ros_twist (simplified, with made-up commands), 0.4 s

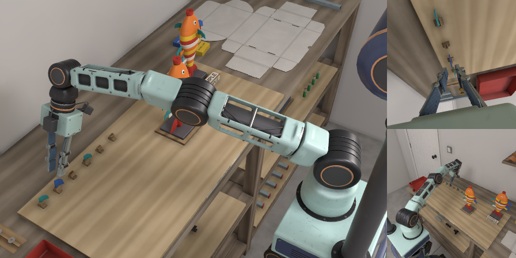R 716 261 101, 1 38 -92, -100 2 -1, 25. Base. Camera -76 821 1121, 37 -61 -70, -85 -52 0

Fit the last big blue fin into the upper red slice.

twist: {linear: {x: 0.000, y: -0.001, z: -0.015}, angular: {x: 0.00, y: 0.00, z: 0.00}}
gripper: {position: 0.025}
cmd_vel: {linear: {x: 0.000, y: 0.000}, angular: {z: 0.000}}
